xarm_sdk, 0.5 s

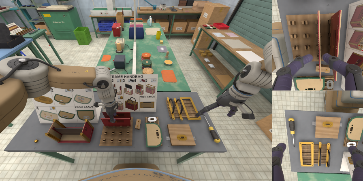R 332 -362 302, 0 0 -100, 0 100 0, 126, tips 0 -74 146, 0 74 147. L 393 128 163, 0 0 -100, 100 0 0, 20, tips 0 18 146, 0 -18 146. Base. Head 0 48. Camera 95 -2 733, 67 0 -74, 0 -100 0
right.set_servo_cartesian([332.1, -362.5, 302.0, 180.0, 0.1, -179.9])
right.set_gripper_position(850)
right.move_thumb(0.0, -74.4, 146.1)
right.move_index(0.0, 73.7, 146.7)
left.set_servo_cartesian([393.4, 128.2, 163.3, -179.9, 0.0, 90.1])
left.set_gripper_position(132)
left.move_thumb(0.0, 18.4, 145.7)
left.move_index(0.0, -17.8, 146.4)
base.move(0.0, 0.0, 0.0)
head.move(0.0, 47.9)

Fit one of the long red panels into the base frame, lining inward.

right.set_servo_cartesian([332.2, -362.7, 301.9, 180.0, 0.1, -179.9])
right.move_index(0.0, 73.6, 146.8)
left.set_servo_cartesian([397.1, 129.6, 132.3, -179.9, 0.0, 90.0])
left.move_thumb(0.0, 18.2, 145.6)
left.move_index(0.0, -17.9, 146.3)
